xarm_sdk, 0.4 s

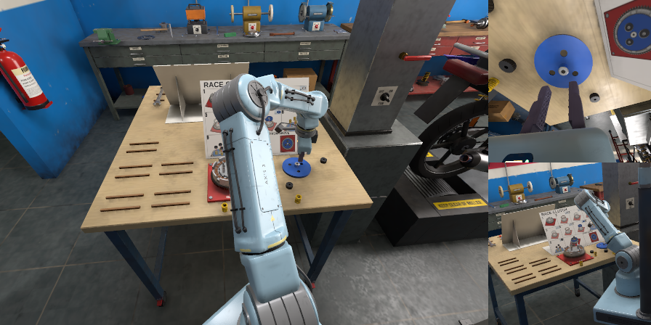R 369 -452 71, 1 0 -100, 65 -76 1, 30. Head -40 42. Camera 4 131 611, 57 -48 -67, -64 -76 0
arm.set_servo_cartesian([369.4, -451.7, 71.5, 179.7, -0.1, 40.5])
arm.set_gripper_position(349)
head.move(-40.1, 42.0)

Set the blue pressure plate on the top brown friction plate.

arm.set_servo_cartesian([370.2, -451.9, 68.5, 179.7, 0.1, 39.2])
head.move(-40.0, 42.0)
